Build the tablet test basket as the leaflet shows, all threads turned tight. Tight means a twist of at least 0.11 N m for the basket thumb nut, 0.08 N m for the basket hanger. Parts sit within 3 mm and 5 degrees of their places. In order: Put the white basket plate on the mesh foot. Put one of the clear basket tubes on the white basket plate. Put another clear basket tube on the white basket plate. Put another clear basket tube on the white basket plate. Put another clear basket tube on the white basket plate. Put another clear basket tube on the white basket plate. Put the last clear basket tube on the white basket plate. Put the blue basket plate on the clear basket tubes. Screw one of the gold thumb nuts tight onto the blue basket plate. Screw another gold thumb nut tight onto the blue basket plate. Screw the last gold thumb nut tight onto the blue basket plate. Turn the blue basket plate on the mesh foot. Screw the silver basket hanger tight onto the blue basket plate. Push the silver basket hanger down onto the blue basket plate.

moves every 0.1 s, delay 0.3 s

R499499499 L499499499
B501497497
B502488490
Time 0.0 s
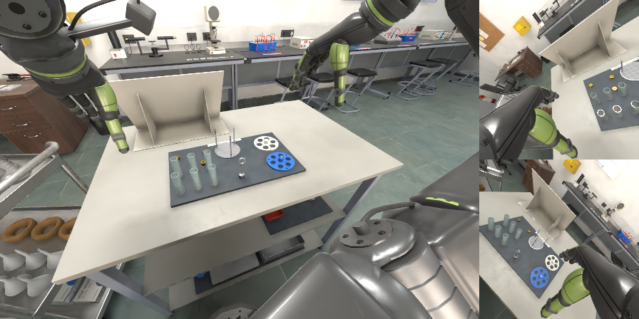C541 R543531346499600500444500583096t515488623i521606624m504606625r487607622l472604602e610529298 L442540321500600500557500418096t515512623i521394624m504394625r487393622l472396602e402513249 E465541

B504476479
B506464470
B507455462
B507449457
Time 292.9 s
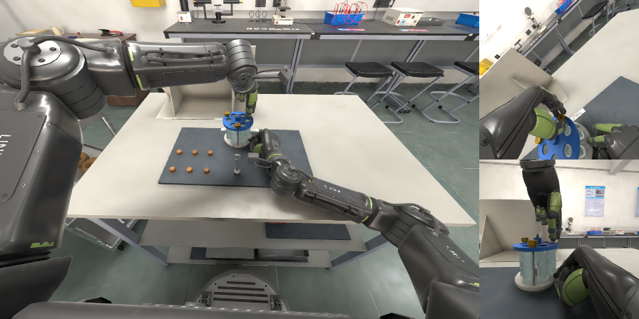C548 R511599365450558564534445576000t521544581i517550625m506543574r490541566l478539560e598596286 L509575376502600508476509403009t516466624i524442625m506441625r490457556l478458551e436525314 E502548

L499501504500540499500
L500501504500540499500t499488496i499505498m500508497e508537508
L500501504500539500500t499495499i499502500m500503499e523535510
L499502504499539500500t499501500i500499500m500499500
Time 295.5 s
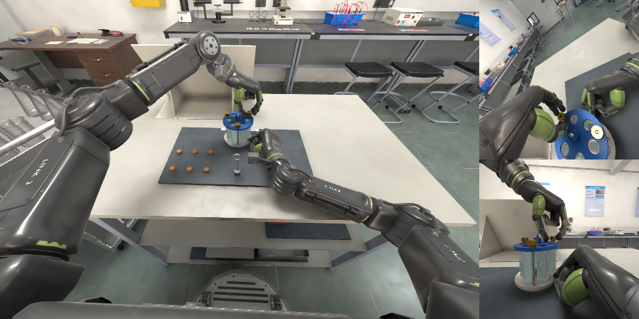C548 R511599365450558564534445576000t521544581i517551625m506543574r490541566l478539560e598596286 L508575377507600503406508467019t515471624i524436625m506436625r490460566l479461560e432546318 E502548

L502501502499458500500e512497502
L503501502499455500500
L504501503499450500500
L503501503500445500500
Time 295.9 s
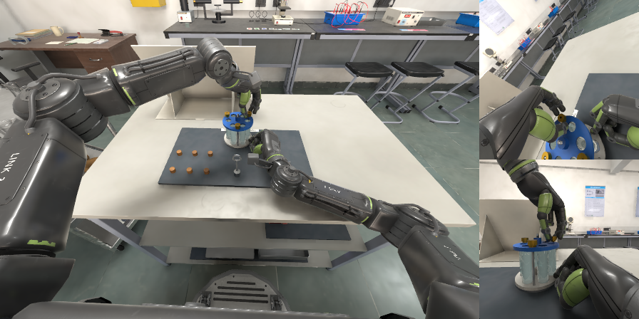C548 R511599364450558564534445576000t521544581i517551625m506543574r490541566l478539560e598596286 L508575376505600508441509420019t515471624i524436625m506436625r490460566l479461560e427538316 E502548

L503502503500443501500e560488500
L503501503500446501500t500496500i500505500m501504500
L503500503499453501500
L502502503499459501500t500496500i500505500m500504500
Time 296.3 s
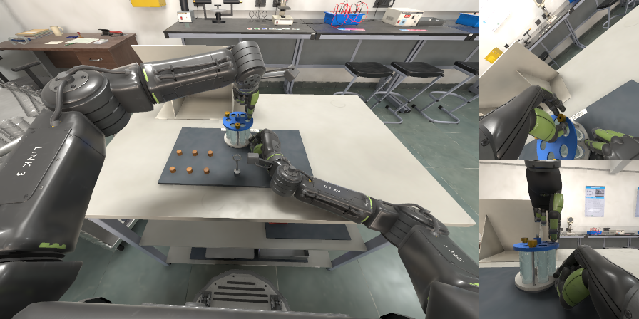C548 R511599364450558564534445576000t521544581i517551625m506543574r490541566l478539560e598596286 L509575376500600509508509401019t515471624i524436625m506436625r490460566l479461560e441536318 E502548

L502503502499467501500t500501500i499506500
L502503502499482501500m499500500
Lt500499500i500502500m500501500
Ri499502500 L501502502t501492498i499503498m500504498r500500499l500500499
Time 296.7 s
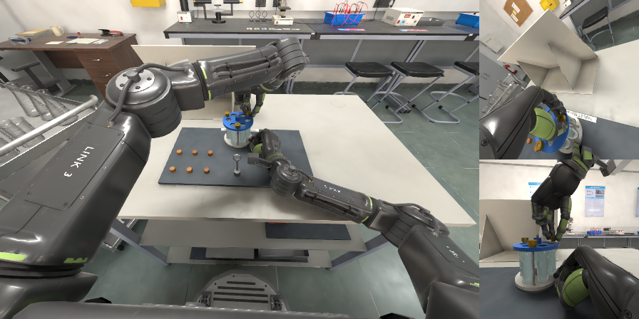C548 R511599365450558564534445576000t521544581i517551625m506543574r490541566l478539560e598596286 L509575377494600507571509430013t515468624i524441625m507439625r490460566l479461560e466535315 E502548

Lt501485496i499506497m500507497r500500497l500500497
L502502502500500500500t501484495i498508497m500508497l501500497
Lt501484495i498509497m500508497r500500497
Lm499509496r500500497l501499497
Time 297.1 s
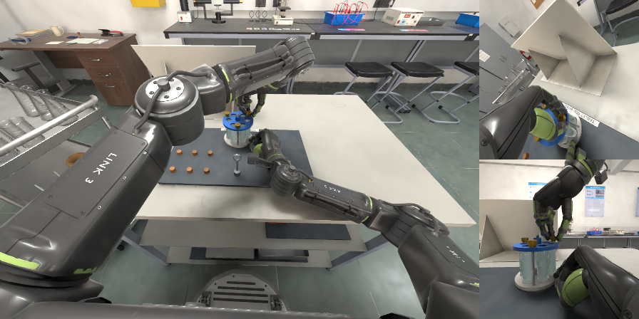C548 R511599365450558564534445576000t521544581i517550625m506543574r490541566l478539560e598596286 L509575377493600505581509442011t515468624i524443626m506440625r490460566l479461560e474537313 E502548

L501501503499505500500
L501501503499518500500r500500497l500500498e470492507
L500501502500530500500r500500497l500500498
L500501501500537500500
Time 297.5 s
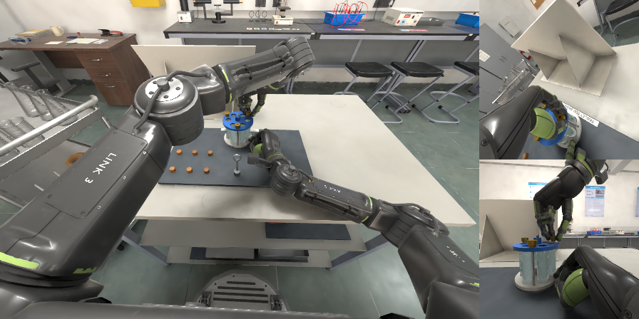C548 R511599365450558564534445576000t521544581i517550625m506543574r490541566l478539560e598596286 L509575377493600506581509442008t516465624i524444625m506440625r490460562l479461556e474537313 E502548

L499501502499546499500
L499501502499553499500t499485495r500499498l500499498e436501503
L499501502500557499500
L499500503500556500500
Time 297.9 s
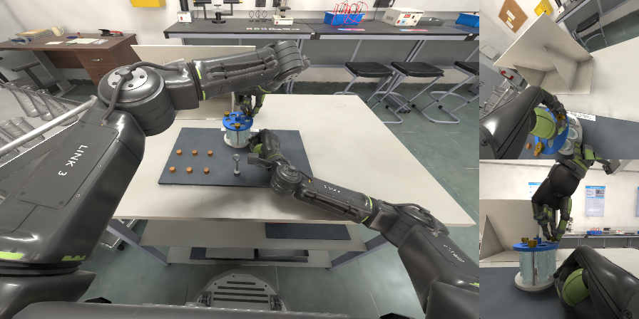C548 R511599364450558564534445576000t521544581i517551625m506543574r490541566l478539560e597596286 L509575376495600508554510416007t516465624i524445625m505441625r490460559l479460553e458534317 E502548

L499501503500551500500i499506498r499499499l500499499e460511495
L499501504500546499500
L499501505500543499500
L499501505500542499500t498485495r500498499l500499500
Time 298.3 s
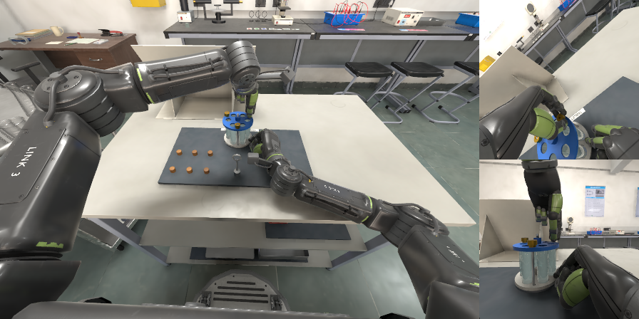C548 R511599365450558564534445576000t521544581i517551625m506543574r490541566l478539560e598596286 L509575376501600508477508403007t516465624i524445625m505441625r490459557l479460551e434537317 E502548

L499501505500541499500t498487495i498505498m500508497r500499500
L499501506500540499500t499494498i499502499m500503499
L500501506500539500500t500501500i500499500m500499500r500501500l500501500
L500502506500537500500t500502500i500498500m500497500r500501500
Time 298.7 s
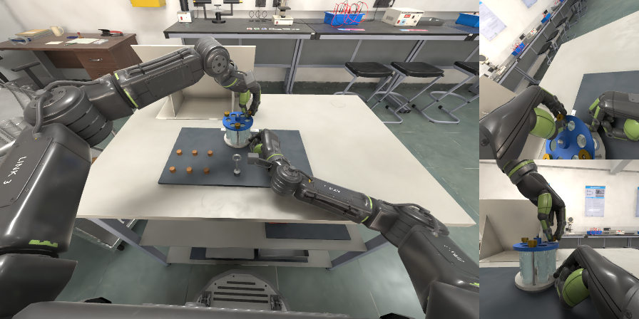C548 R511599364450558564534445576000t521544581i517551625m506543574r490541566l478539560e598596286 L509575376506600505423508437007t516465624i524446625m505441625r490458556l478458551e427544316 E502548

L501502505500527499500t499504500i500497500m500495500
L501502503499512499500i500497500
L501501503t500503500m500499500
Lt500501500
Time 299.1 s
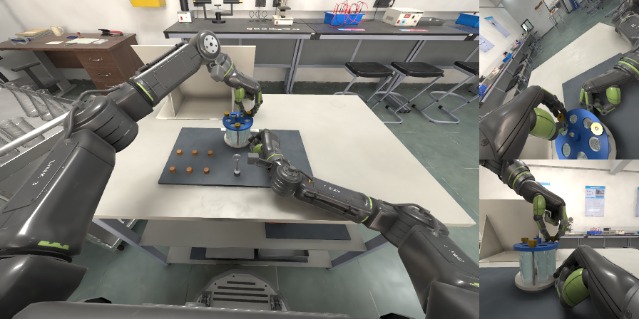C548 R511599364450558564534445576000t521544581i517551625m506543574r490541566l478539560e598596286 L508575376508600502401508488011t517467624i524443626m505440625r490459556l478459551e438548319 E502548

Li500496500r500500502l501500501
L501501503500489501500t499500500m501500500r500502503l501502503
L502501503500473501500m501499500r500501505l501502505
L502502502500463500500l500501503
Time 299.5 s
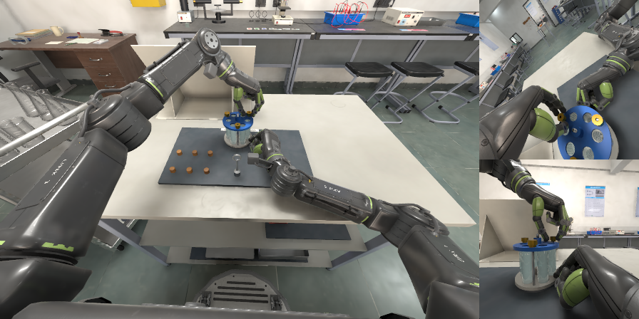C548 R511599364450558564534445576000t521544581i517551625m506543574r490541566l478539560e598596286 L508575376509600500400509499017t516471624i524440626m505436625r490459556l478459551e443548319 E502548

L502501501500460499500i499499500r500500503l500500502e466490493
Ri500501500 L502500501500460499500r500500502l500500502
L503500501499459500500r500500502
L504501502499457500500r500500502l501500502
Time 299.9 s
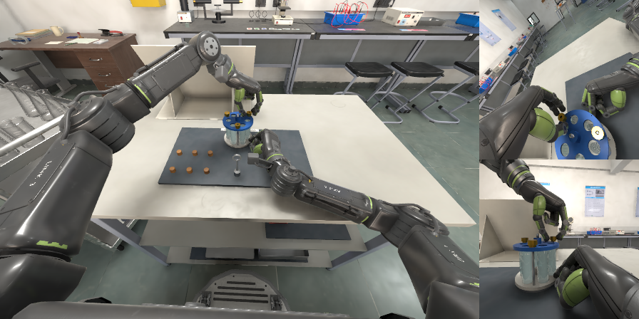C548 R511599364450558564534445576000t521544581i517551625m506543574r490541566l478539560e598596286 L508575377507600503406508466019t516471624i524436626m506436625r490460561l478461555e432548318 E502548

L503501502500455500500r500500502l501500502
L504501502500451500500r500500502
L504501503499446500500l500500502
L503501504499444500500l500500501
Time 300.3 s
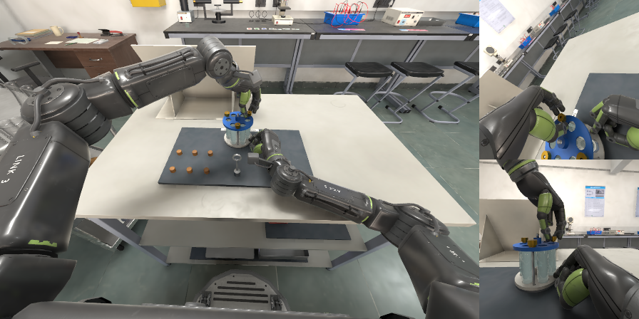C548 R511599365450558564534445576000t521544581i517551625m506543574r490541566l478539560e598596286 L508575376505600507442509419020t515471624i523435626m506436625r490460564l478461557e427540316 E502548

Ri499501500 L503501504500443501500i500502500
L503501503500448501500t500496500i500506500m500504500
L503501502499456501500
L502503503499461501500t500496500i500506499m500504500
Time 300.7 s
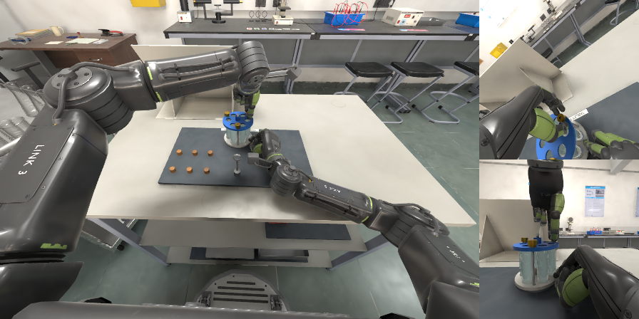C548 R511599365450558564534445576000t521544581i517551625m506543574r490541566l478539560e598596286 L509575377499600509515509401020t515471624i523435626m506436625r490460566l479461559e443535318 E502548

L502503502499471501500t500501500i500506500m500504500
L502502501499486500500m500499500
L501502502t500497499i500500499m500501499
Lt501490498i499503498m500504498r500499499l500500499
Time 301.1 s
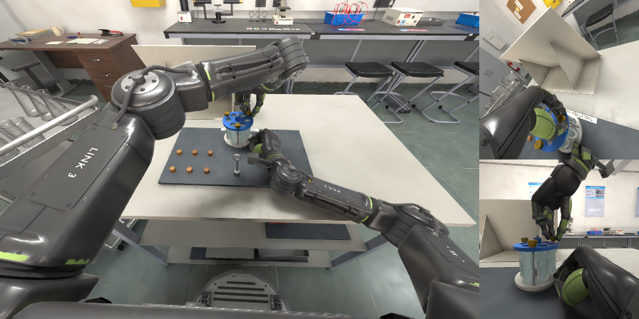C548 R511599365450558564534445576000t521544581i517551625m506543574r490541566l478539560e598596286 L509575377494600507574509433012t515468624i523441625m506439625r490460566l479461559e468536315 E502548

Lt501484495i498506497m500508497r500500497l501500497
L502501503500508501500t501489497i499506498m500506498e487493502
Ri499502500 L501501503500522500500r500500497l501499497
L500501502500533500500r500500497l501499498
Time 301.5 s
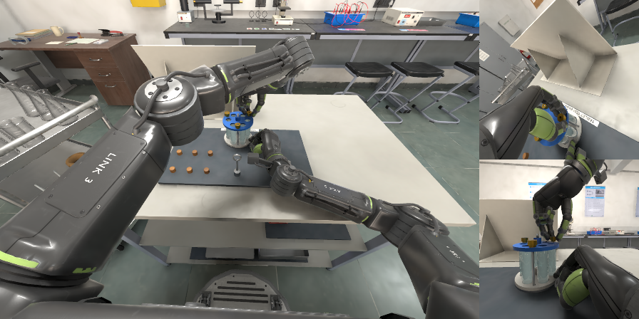C548 R511599365450558564534445576000t521544581i517551625m506543574r490541566l478539560e598596286 L509575377493600505581508442010t515467624i524443625m506439625r490460565l478461559e474537313 E502548

L500501502499540500500t501489497m499506498l500500498
L500501502499548500500t500487496i498507498r500500497l500500498
L500501502499554499500t500486495i498507497m500507497l500500498e437503502
L500501502500557499500t500485495i498508497r500499497l500499498
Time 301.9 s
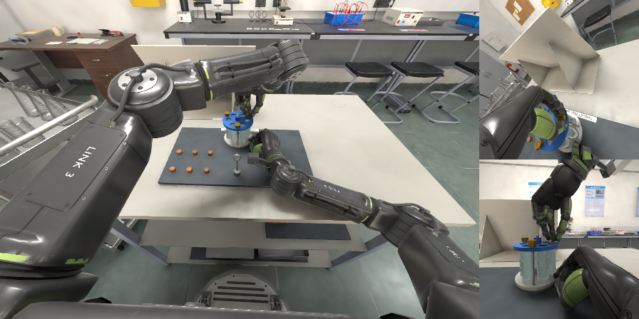C548 R511599365450558564534445576000t521544581i517551625m506543574r490541566l478539560e598596286 L509575377494600507562509422009t516466624i524443625m506440625r490460562l479460556e461535316 E502548

L500501503500555499500l500499498
L500501503500549499500e464512495
L500501503500545499500r499499499l500499499
L500501504500542499500
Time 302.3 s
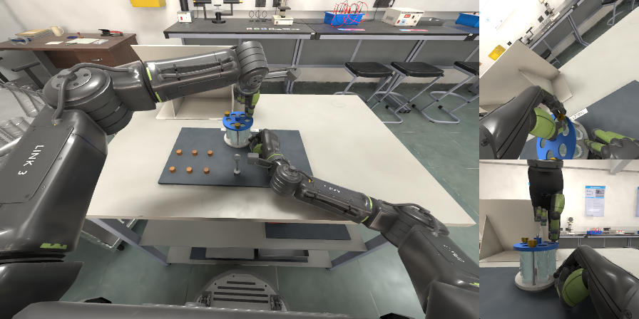C548 R511599364450558564534445576000t521544581i517551625m506543574r490541566l478539560e597596286 L509575376500600509491509401008t516465624i524443625m506441625r490460558l479460553e437536317 E502548

L500501504500541500500
L500501504500540500500t500489496i499506498m500505498r500499499
L500502505500539500500t500496499i500502499m500502499r501500500
L500502505500539500500t500501500i500499500m500499500
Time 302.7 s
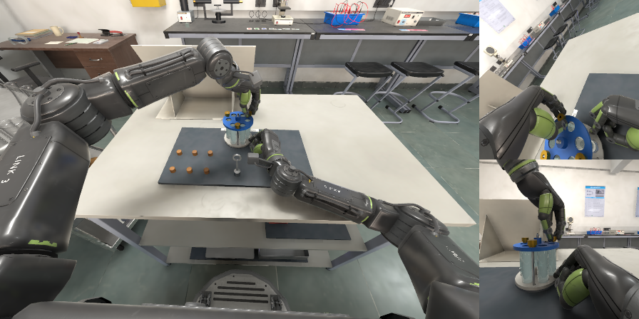C548 R511599364450558564534445576000t521544581i517551625m506543574r490541566l478539560e598596286 L509575376506600506430509429008t516466624i524443625m506441625r490459557l478459552e426543316 E502548

L500502504499536500500t499503500i500497500m500496500r500501500
Ri499501500 L501502502499523500500t499504500i499497500m500495500
L502502502500509501500
Lt500501500
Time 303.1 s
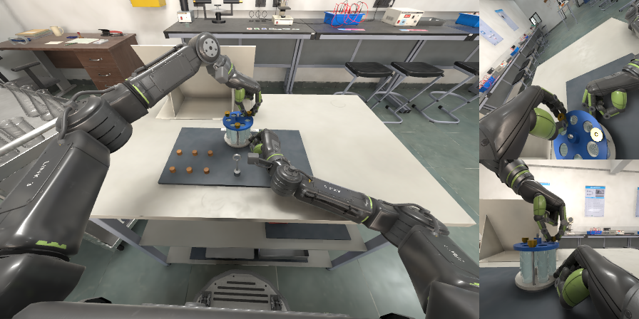C548 R511599364450558564534445576000t521544581i517551625m506543574r490541566l478539560e598596286 L508575377509600502403509479010t517467624i524442625m506441625r491459557l478458551e435548318 E502548

Li500498500r500500501l500500501
L501501502t499500500i500497500r500500503l500500503
Lt499501500r500501503l500500503
L501501503500491500500r500501506l501502505e486500500
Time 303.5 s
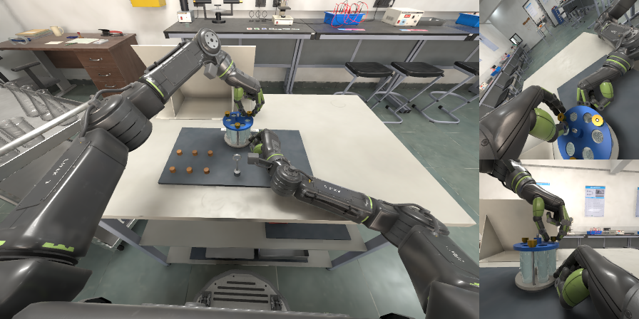C548 R511599364450558564534445576000t521544581i517551625m506543574r490541566l478539560e598596286 L508575377509600500400509499017t516470624i524439625m506436625r490459557l478458551e443548319 E502548

Re500499501 L501501503500476501500i500499500l500501503
L502502503499465501500r500500504
Ri500499499 L504501502500461499500r500499503l500500502
L502501501500460499500r500500502
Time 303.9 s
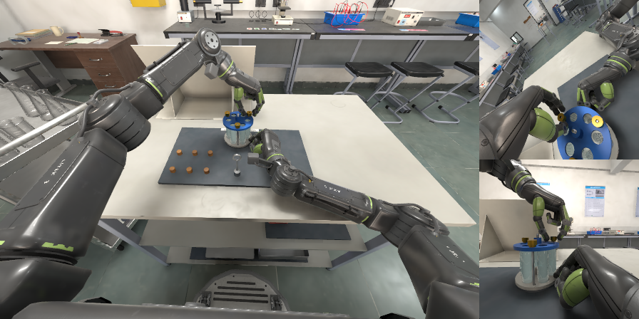C548 R511599365450558564534445576000t521544581i517551625m506543574r490541566l478539560e598596286 L508575377509600501401509494019t515471624i524436625m506436625r490460561l478459555e441548319 E502548

Ri500499499 L502500501500460499500
Ri500499499 L503501501499459500500r500500501
L503501502499456500500l501501501
L503501502499453500500
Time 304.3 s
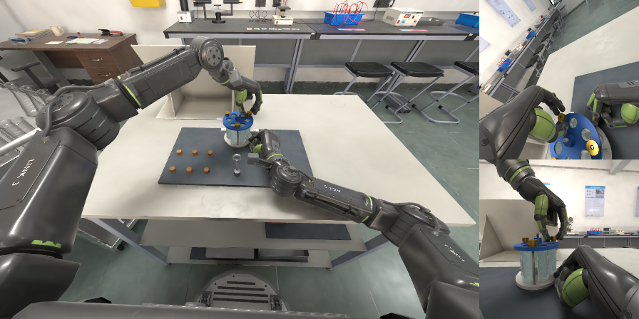C548 R511599364450558564534445576000t521544581i517552626m506543574r490541566l478539560e598595286 L508575377507600506418509443020t515471624i524435625m506436625r490460565l478460558e427544317 E502548

Ri500498499 L504501503500448500500
Ri500498499 L503501503500444500500e551485503
Ri500498499 L503501504500443501500
Ri500498499 L502501503499446501500t500496500i500505500m500504500
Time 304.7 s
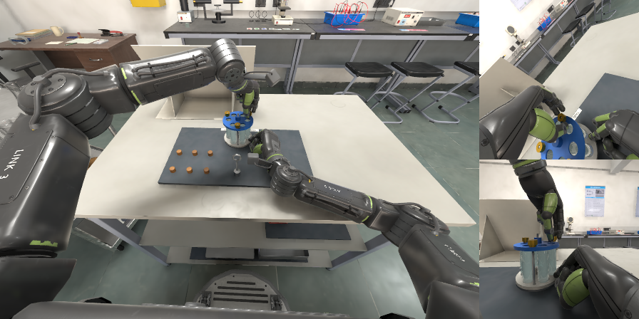C548 R511599364450558564534445576000t521544581i517552626m506543574r490541566l478539560e598595286 L509575376503600508468509406020t515471624i524435625m506436625r490460566l479461559e431536317 E502548

L503502502499454501500
L502502503499460501500t500496500i500505500m500504500
Ri500498499 L502503503499467501500t500501500i500505500m500505500
Ri500498499 L502503502499481500500i500505500
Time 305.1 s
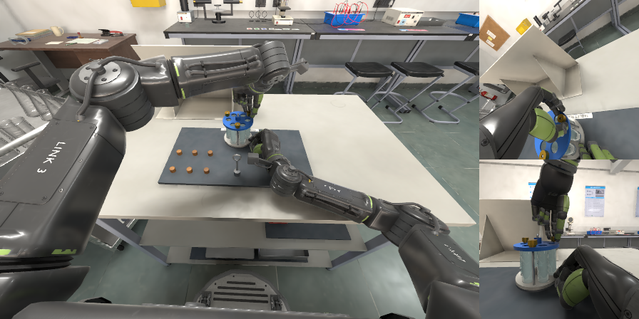C548 R511599365450558564534445576000t521544581i517551625m506543574r490541566l478539560e598595286 L509575377496600509547509412018t515470624i524436625m506436625r490460566l479461559e454533317 E502548

Li500506500m500500499
Lt500496499i500502499m500503498
Lt501489497i499504497m499506497r500500498l500500498
L502502502500505500500t501483495i498507496m499509497r500500497
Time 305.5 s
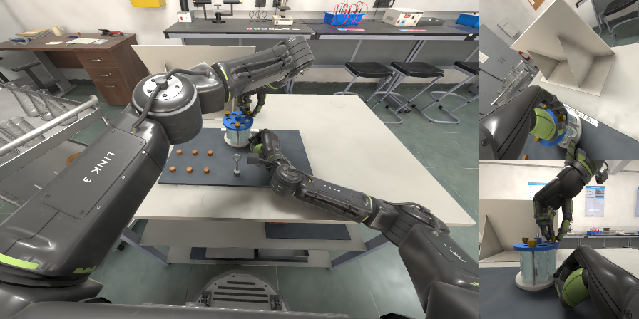C548 R511599365450558564534445576000t521544581i517551625m506543574r490541566l478539560e598595286 L509575377493600506581509442012t515469624i524443626m507440626r490460566l479461559e474536313 E502548

Ri500499499 L501501502500518500500i498508497l501500497
Ri500499499 L501501502499530500500t500489497i498507498m500508497r500500497
Ri500499499 L500501502499537500500t500492497i499505498m500507497r500500497l501499497
L500501502500546500500t499490497i499506498m500507497r500500497
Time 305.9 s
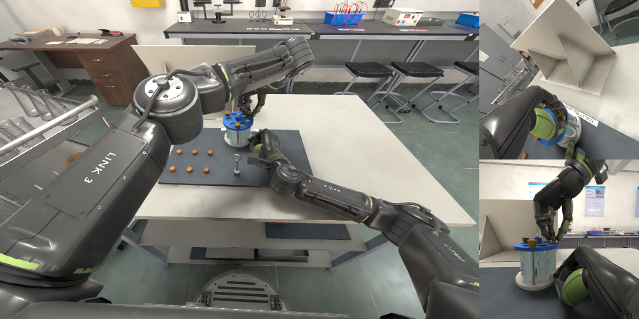C548 R511599364450558564534445576000t521544581i517550625m506543574r490541566l478539560e598595286 L509575377493600506580509440009t516466624i524444625m506440625r490460565l479461558e473536313 E502548

L499501502500553500500t498491497i499505498m500506497r500500497l500500498
Ri500499499 L499501502499556499500t498489497m500507497r500500497l500500498
L499501503499556499500t499487496i498505498m500508497l500500498e448512497
Ri500500499 L499501503500551499500t499486495i498506498m499509496r499499498l500499498e460509495
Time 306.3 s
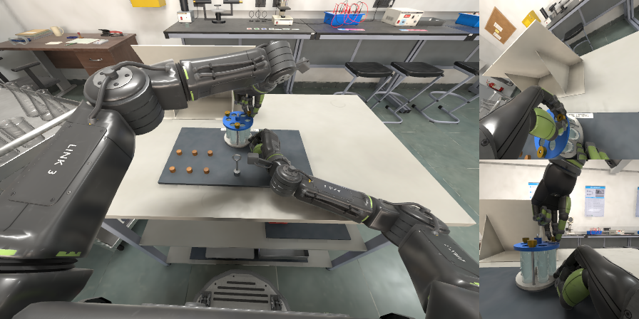C548 R511599364450558564534445576000t521544581i517550625m506543574r490541566l478539560e598595286 L509575377496600508538509408008t517466624i524445625m506441625r491460561l479460555e451535318 E502548

L498501503500546499500
L498501504500543499500t498486495r500499499
L499501505500542499500m500509496r500499499l500499499
L499501506500542500500t498489497i499506498m500508497
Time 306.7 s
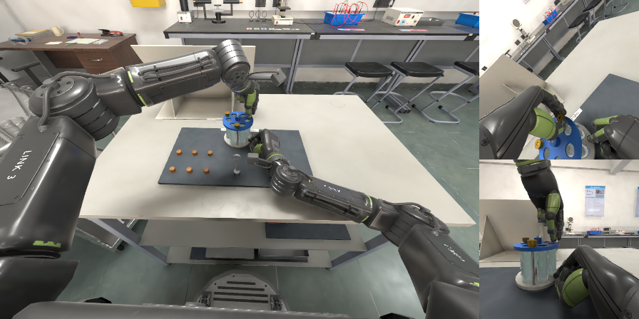C548 R511599364449558564534445576000t521544581i517550625m506543574r490541566l478539560e598595286 L509576376503600508460508409007t517466624i524445625m506441625r490460558l479460552e430539317 E502548

L499501506500541500500t499495499i500502499m500503499
L499502506499539500500t500500499i500499500m500499500r500501501l500501501
L499502506499537500500t500502500i500497500m500497500
L500502504499525499500t499504500i500496500m500495500
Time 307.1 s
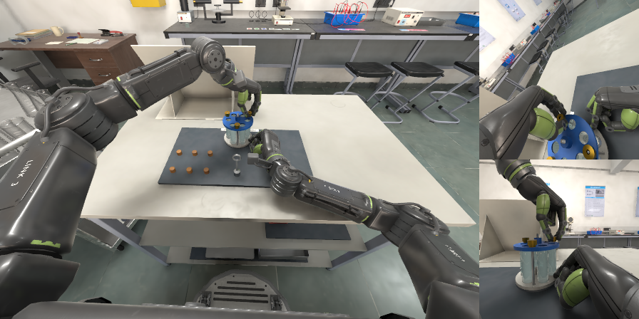C548 R511599364450558564534445576000t521544581i517550625m506543574r490541566l478539560e598595286 L509576376507600505414508450007t517466624i524445625m506441625r490459557l478459551e428547317 E502548

L501502503500511499500i499498500
hold
Ri499500499 Lt499499500
Ri499500499
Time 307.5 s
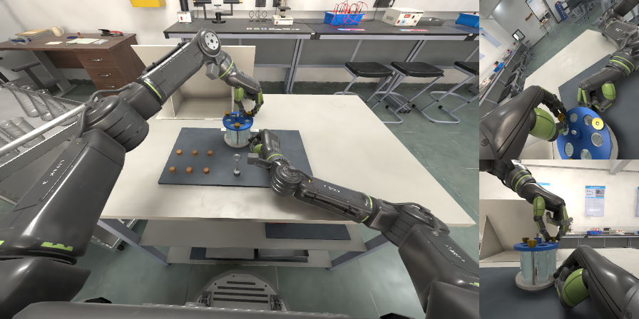C548 R511599364449558564534445576000t521544581i517550625m506543574r490541566l478539560e598595286 L508575376509600501400509497013t518468624i524441625m505439625r490460558l478460552e442548319 E502548

Ri499501500
hold
L500501503i500500499
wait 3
L501501503499483501500i500501500e476499497
L501501502499467501500
L501501501500462500500
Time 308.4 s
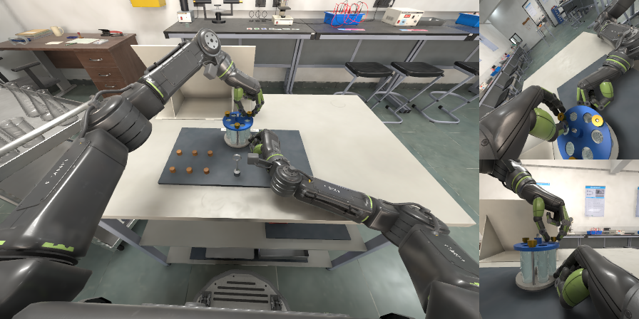C548 R511599364449558564534445576000t521544581i517551625m506543574r490541566l478539560e598595286 L508575377509600501400509499016t517469624i524439625m505436625r490460558l478460552e443548319 E502548

L502500501500461499500i500502500
L502500501500460499500
L502501501500459500500i500501500
L503501501500457500500
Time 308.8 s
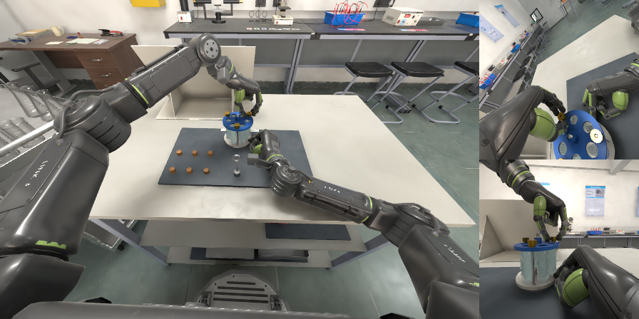C548 R511600364449558564534445576000t521544581i517551625m506543574r490541566l478539560e598595286 L508576376507600503408508463016t517469624i524439625m505436625r490460558l478460552e431548317 E502548

L503501502499455500500
L503501502499451500500
L502501503500446500500
L502501503500444500500i500496500r500500502l501500502e555487502
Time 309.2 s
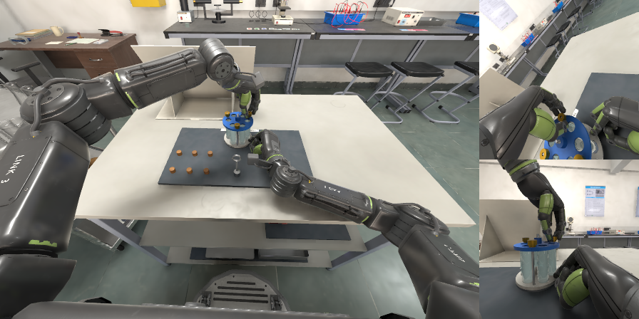C548 R511600364449558564534445576000t521544581i517551625m506543574r490541566l478539560e598595286 L508576376504600508446509417015t517469624i524440625m505436625r490460558l478460552e427540316 E502548

L503501503500443501500t498498500i500502500m501504500r500500508l501501507
L503500503499449501500t498501500i500504500m501505500
L503502503499457501500t499501500i500504500m501505500l500501505
L502503503499462501500i500505500m500506500
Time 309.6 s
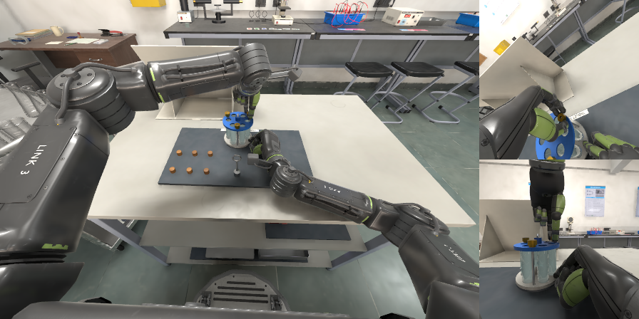C548 R511599364449558564534445576000t521544581i517551625m506543574r490541566l478539560e598595286 L509576376499600509519509402016t517469624i524439625m505436625r490460558l478460553e444534317 E502548

L502502502499474501500i500504500m500500499
L502502501i500505500
Ri499502500 Lt500495499i499502499m500504498
Ri499502500 Lt501489497i498505498m499508498r500500498l500500498
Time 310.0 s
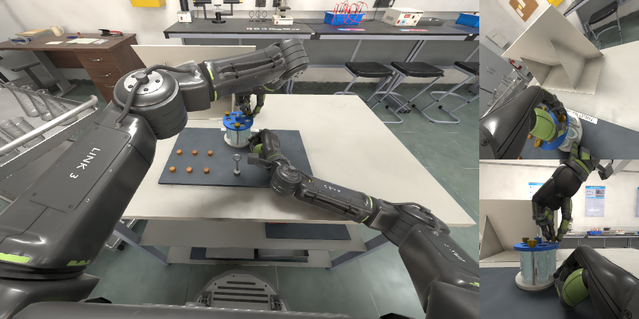C548 R511599364450558564534445576000t521544581i517550625m506543574r490541566l478539560e598595286 L509575377493600506576509435013t515470624i524443625m507441626r490460566l479461559e469536314 E502548

Ri499502500 L502502502500501500500t502483495i498507496m499510497r500500497l501500497
Ri499502500 L501502502500513500500i498508496e478493506
Ri499502500 L501501502499527499500r500500497l501499497
L500501502499536499500t501486496r500500497
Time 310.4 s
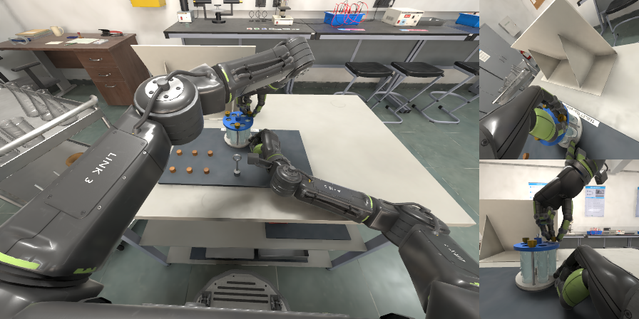C548 R511599364450558564534445576000t521544581i517550625m506543574r490541566l478539560e598595286 L509575377493600505581509442010t515468624i524444626m506442625r490460566l479461559e474537313 E502548

L501501502499544500500t499486496i498509497l500500498
L501501502500551500500t498486495r500500497l500500498e438499504
L500501502500556499500
Ri499503500 L499501502499556499500r500499497l500499498
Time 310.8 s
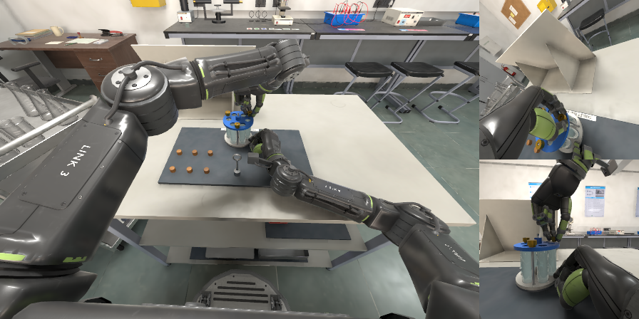C548 R511599365450558564534445576000t521544581i517550625m506543574r490541566l478539560e598595286 L509575377495600508558509419008t517467624i524444625m506444625r490460562l479460555e459534316 E502548

L499501502499552500500e458513496
L499501503500547500500e470508495
L500501503500544499500t497488496m500508496r499499499l500499499
Ri499503500 L500502504499542499500
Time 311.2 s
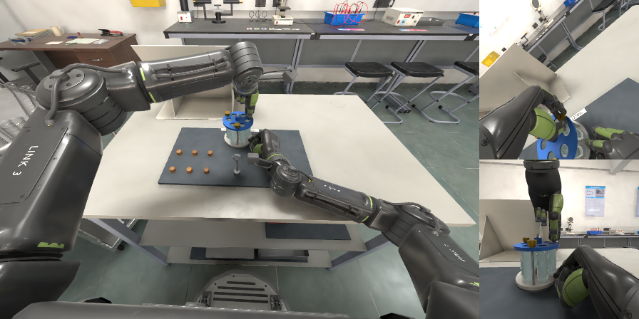C548 R511599364450558564534445576000t521544581i517550625m506543574r490541566l478539560e598595286 L509576376501600509483509402007t517466624i524444625m506444625r491460559l479460553e434536317 E502548

Ri499503500 L499502504499541499500
Ri499503500 L499502505499540500500t499493498i499505498m500505498
Ri499503500 L500502505499539500500t500499500i500501500m500501500
L500502505499539500500t501502500i500498500m500498500r501500500
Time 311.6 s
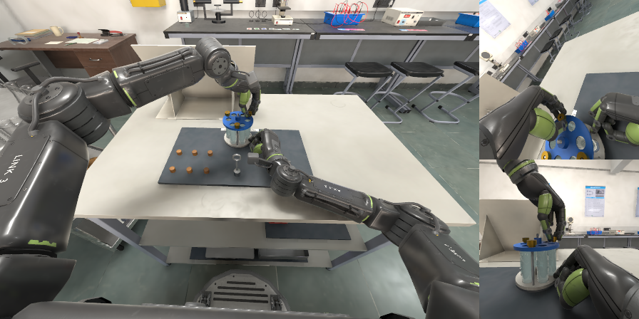C548 R511599364450558564534445576000t521544581i517550625m506543574r490541566l478539560e598595286 L509575376506600506426509433008t516466623i524444625m506443625r490459557l478459552e427542316 E502548

L500503503499531500500t500504500i500496500m500496500
L501503502499516500500t500504500i499497500m500496500
Lt500502500i500498500
L502501503500500500500t500499500m500499500
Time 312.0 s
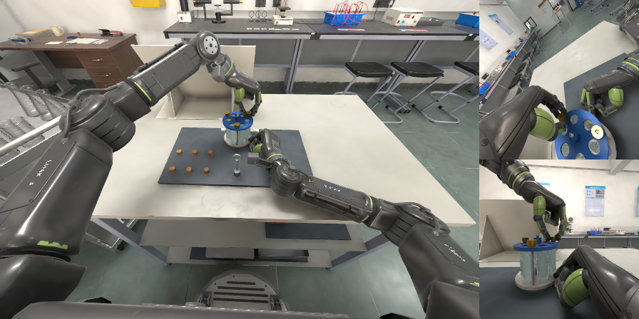C548 R511599365450558564534445576000t521544581i517551625m506543574r490541566l478539560e598595286 L508575377508600502401509485010t516467624i525441626m506442626r490459557l478459552e437548319 E502548

hold
Lt500499500i500497500m500498500r499501501l500501501
L501501503500491500500t500501500r500502503
L501501503500477501500r500501506l500502505
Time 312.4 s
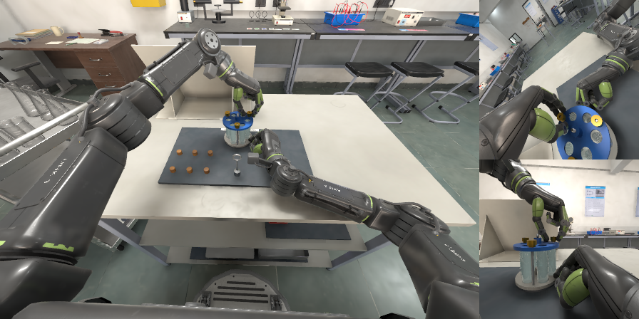C548 R511599365450558564534445576000t521544581i517551625m506543574r490541566l478539560e598595286 L508575376509600500400509499017t516470624i524438626m506438626r491459557l478459552e443547319 E502548

L501501502500466501500i499499499r500500505
L503501501500462500500
L503500501500460499500t499501501r500500502l500500502e475484493
L503501502499459499500r500500502
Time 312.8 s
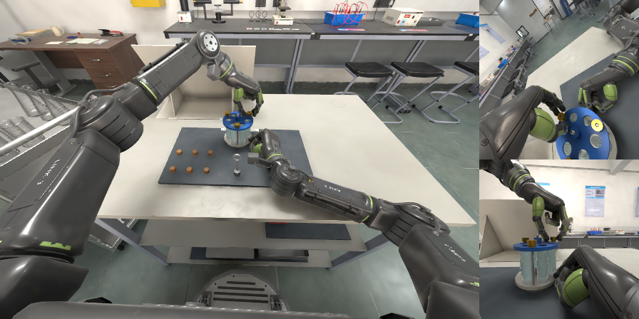C548 R511599365450558564534445576000t521544581i517551625m506543574r490541566l478539560e598595286 L508575377508600502402508483019t516470624i524435626m506436626r491460560l478460554e436548319 E502548

L503501502499457499500l501500502
L503501502499456500500r500500502
L503501502500453500500
L504501503500448500500l500500501
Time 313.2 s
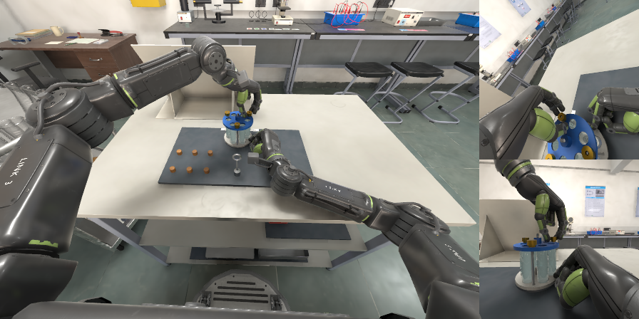C548 R511599365450558564534445576000t521544581i517551625m506543574r490541566l478539560e598595286 L508575376506600507427509432020t515471625i523435625m506436626r491460564l478461558e426542316 E502548

L504501504499445500500
L503501504499443501500
L503501503499445501500t500494499i500504500m500506499
L503502502499453501500
